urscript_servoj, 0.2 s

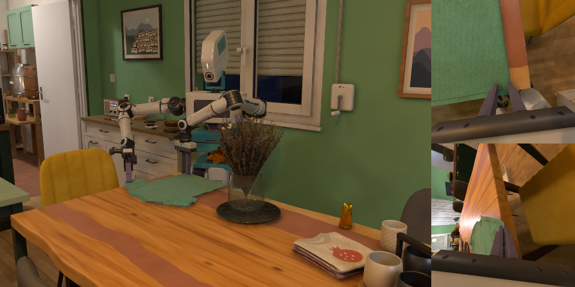R joints 32 85 -66 113 -146 7 -50, 503 -330 773, 74 38 -56, -50 -25 -83, 3. L joints 105 -11 -113 99 -78 63 -107, 294 -102 780, 0 0 -100, -52 -85 0, 27. Torso joints 278. Base. Camera 2194 561 1342, -95 -25 -20, -25 97 0
servoj([0.5638, 1.4811, -1.1550, 1.9690, -2.5506, 0.1159, -0.8768]) # right
rq_move(249) # right
servoj([1.8338, -0.1990, -1.9735, 1.7277, -1.3585, 1.0938, -1.8682]) # left
rq_move(201) # left
set_torso([0.278])
set_base([0.000, 0.000, 0.0000])

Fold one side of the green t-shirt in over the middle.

servoj([0.5651, 1.4805, -1.1565, 1.9692, -2.5491, 0.1180, -0.8791]) # right
rq_move(255) # right
servoj([1.8345, -0.1953, -1.9795, 1.7350, -1.3673, 1.0887, -1.8632]) # left
rq_move(211) # left
set_base([0.000, 0.000, -0.0004])
